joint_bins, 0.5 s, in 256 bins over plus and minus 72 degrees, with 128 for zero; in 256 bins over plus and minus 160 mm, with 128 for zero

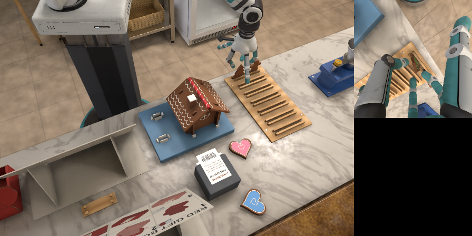R joints -82 62 67 0 50 -32, 148 667 114, 0 0 -100, -42 91 0, 42, tips 0 -29 147, 110 -35 132, 17 23 146, -17 23 147, -113 -37 129. Torso joints 858. Base. Camera 964 413 927, -55 -1 -83, 0 100 -2

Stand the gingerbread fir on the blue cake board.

128 133 127 127 124 130 43 128 136 128 128 128 128 124 123 128 132 122 128 128 128 128 128 128 128 128
